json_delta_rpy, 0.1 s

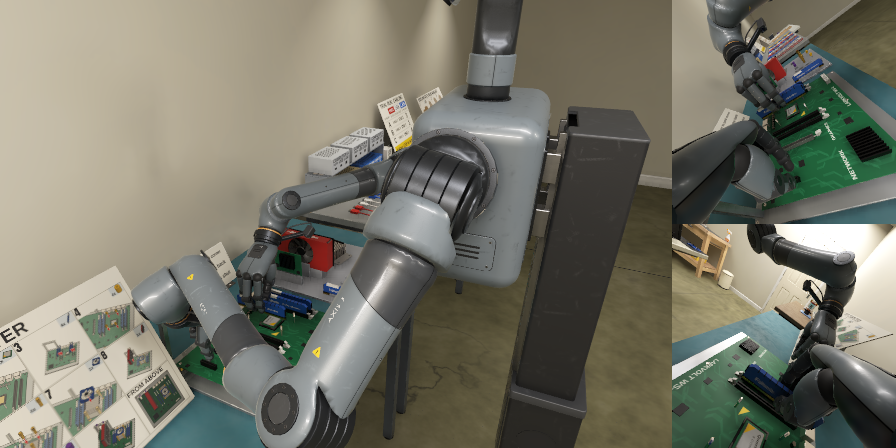R 475 12 90, -7 17 -98, 1 98 17, 0, tips 17 40 122, 24 57 125, 6 56 124, -14 43 56. L 493 169 77, -1 0 -100, -21 98 0, 0, tips 17 -36 124, 24 -56 125, 6 -44 75, -13 -40 67. Base. Camera -32 741 702, 37 -83 -43, -91 -41 0

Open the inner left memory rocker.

{"right": {"position": {"x": 0.3, "y": 6.4, "z": -4.8}}}
